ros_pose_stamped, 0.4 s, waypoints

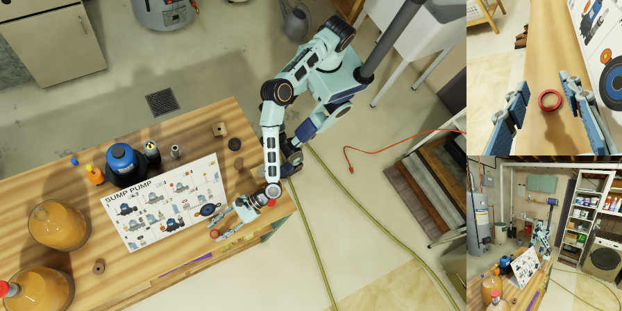R 711 449 48, 85 12 -52, 15 -99 0, 48. Base. Camera 862 679 1388, -23 -34 -91, -91 41 8
pose: {position: {x: 0.7109, y: 0.4486, z: 0.0479}, orientation: {x: -0.868, y: -0.064, z: -0.490, w: 0.035}}
gripper: {position: 0.0484}
base: {forward: 0.0000, left: 0.0000, turn_left: 0.000}

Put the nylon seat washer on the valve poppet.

pose: {position: {x: 0.7093, y: 0.4490, z: 0.0430}, orientation: {x: -0.869, y: -0.066, z: -0.489, w: 0.036}}
gripper: {position: 0.0618}
base: {forward: 0.0000, left: -0.0001, turn_left: 0.000}
